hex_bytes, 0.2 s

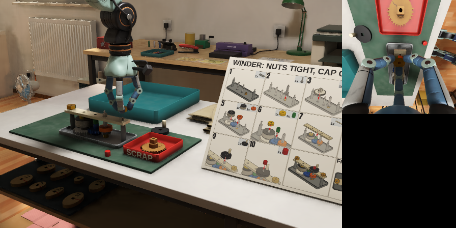R -141 340 1112, 0 100 0, -88 0 -48, 22, tips 0 -19 146, 17 10 146, -16 9 147. Base. Camera 460, 0 31 95, 100 1 0

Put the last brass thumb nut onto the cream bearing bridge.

7FF80C842800800800F41800800800800800800800800800800800800
